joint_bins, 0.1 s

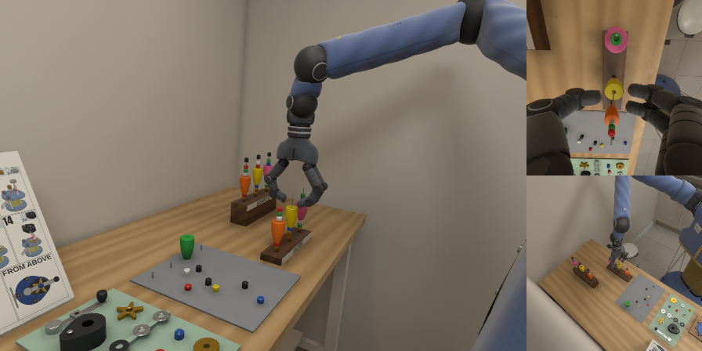R joints 122 27 -121 110 -66 22 -39, 719 -105 125, -1 0 -100, -88 -48 0, 38, tips 0 -31 158, 15 29 160, -15 29 160. Torso joints 627. Base. Camera 44 453 393, 81 -55 -22, -54 -84 7

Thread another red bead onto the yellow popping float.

131 126 131 127 125 132 129 64 128 128 128 128 128 128 128 128 128 128 128 128 128
